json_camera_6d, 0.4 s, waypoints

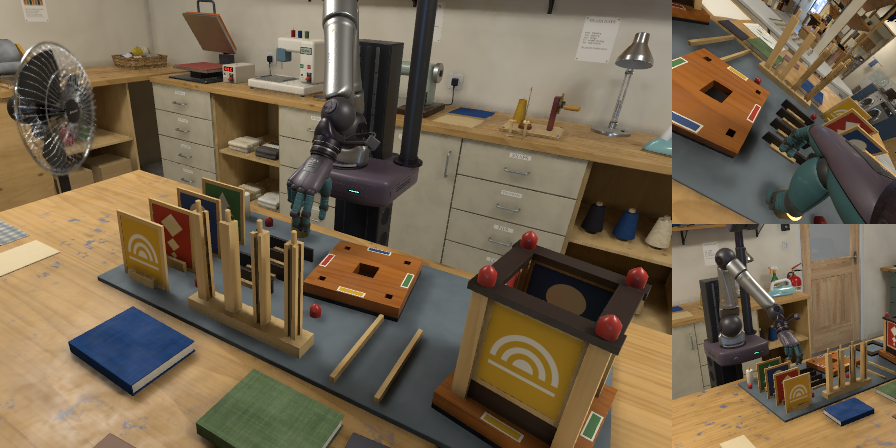R -49 -8 979, -5 90 44, -51 36 -78, 57, tips 15 11 124, 23 83 125, 6 83 125, -10 40 66, -21 39 60. Base. Camera 493, 5 -90 -44
{"arm": {"position": [-0.049, -0.008, 0.979], "rotation": [0.860, 0.260, -0.438, -0.507, 0.357, -0.784], "gripper": 0.057, "thumb": [0.015, 0.011, 0.124], "index": [0.023, 0.083, 0.125], "middle": [0.006, 0.083, 0.125], "ring": [-0.010, 0.040, 0.066], "little": [-0.021, 0.039, 0.060]}, "base": [0.000, 0.000, 0.000]}

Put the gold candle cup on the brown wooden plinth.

{"arm": {"position": [-0.082, -0.024, 1.019], "rotation": [0.705, 0.339, -0.623, -0.708, 0.275, -0.650], "gripper": 0.057, "thumb": [0.015, 0.011, 0.124], "index": [0.023, 0.083, 0.125], "middle": [0.006, 0.083, 0.125], "ring": [-0.010, 0.040, 0.065], "little": [-0.021, 0.039, 0.060]}, "base": [0.000, 0.000, 0.000]}
